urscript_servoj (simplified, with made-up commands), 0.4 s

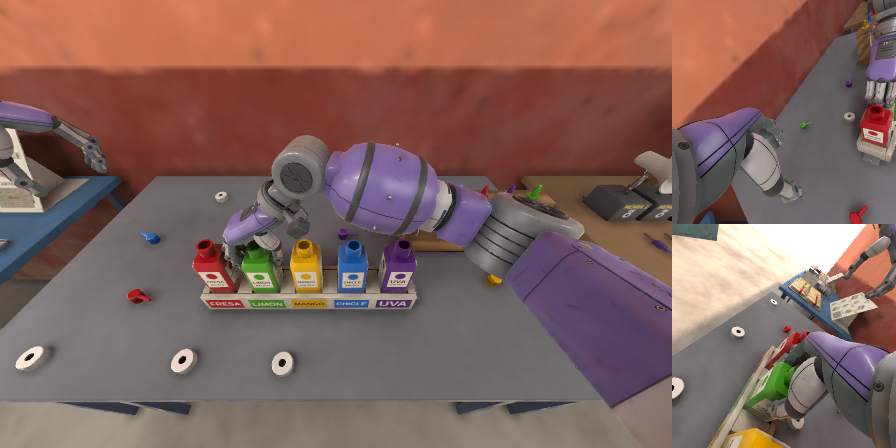R joints 99 12 -75 96 79 -66 -12, 429 148 135, 0 0 -100, -1 100 0, 49, tips 15 14 125, 21 78 126, 4 78 126, -13 79 121. L joints 116 83 -67 88 104 -77 -24, 491 437 287, 0 0 -100, -86 50 0, 65, tips 15 -7 125, 21 -86 126, 4 -87 126, -12 -86 121. Torso joints 408. Base. Head 0 45. Camera 176 0 490, 71 0 -71, 0 -100 0
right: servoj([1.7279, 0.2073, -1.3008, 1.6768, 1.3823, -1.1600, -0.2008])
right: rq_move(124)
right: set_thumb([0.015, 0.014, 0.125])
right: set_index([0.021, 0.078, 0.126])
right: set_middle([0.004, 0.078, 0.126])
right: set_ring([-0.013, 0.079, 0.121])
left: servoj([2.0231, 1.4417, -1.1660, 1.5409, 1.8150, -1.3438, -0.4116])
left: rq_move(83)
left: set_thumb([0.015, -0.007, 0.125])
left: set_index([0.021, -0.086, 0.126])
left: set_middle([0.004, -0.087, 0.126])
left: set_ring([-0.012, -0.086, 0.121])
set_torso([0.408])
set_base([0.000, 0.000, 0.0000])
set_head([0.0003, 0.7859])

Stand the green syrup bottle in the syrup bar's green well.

right: servoj([1.7267, 0.2054, -1.3018, 1.6756, 1.3802, -1.1589, -0.2004])
right: rq_move(105)
right: set_thumb([0.015, 0.010, 0.125])
right: set_index([0.021, 0.082, 0.126])
right: set_middle([0.004, 0.082, 0.126])
right: set_ring([-0.013, 0.082, 0.121])
left: set_index([0.021, -0.087, 0.126])
left: set_ring([-0.012, -0.087, 0.121])
